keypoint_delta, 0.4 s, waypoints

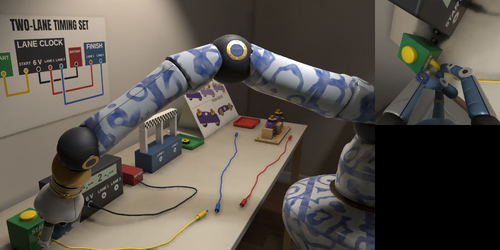R -289 425 581, -43 87 26, 74 50 -45, 20, tips 0 27 100, 8 10 146, -8 11 145. Base. Camera 475, 0 30 95, 100 -1 0

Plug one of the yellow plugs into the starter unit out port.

R504503499511507493485490509t500501501i491491494m508490495 B500500500
